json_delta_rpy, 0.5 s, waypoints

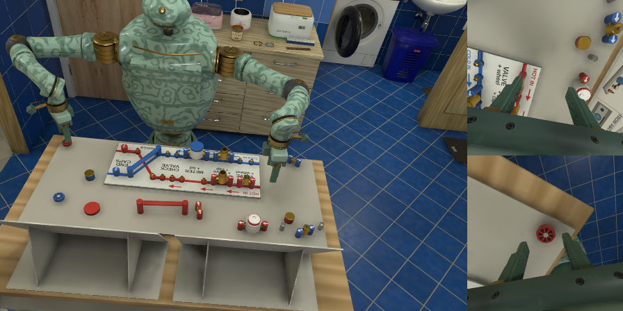R 368 -349 68, 0 0 -100, -76 -65 0, 54. L 553 415 173, 0 1 -100, 100 7 0, 69. Base. Camera 1434 226 1045, -73 5 -68, -4 99 11

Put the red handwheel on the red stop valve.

{"right": {"position": {"x": -0.2, "y": -0.9, "z": -40.2}}, "left": {"position": {"x": 0.1, "y": 0.1, "z": -0.1}}}
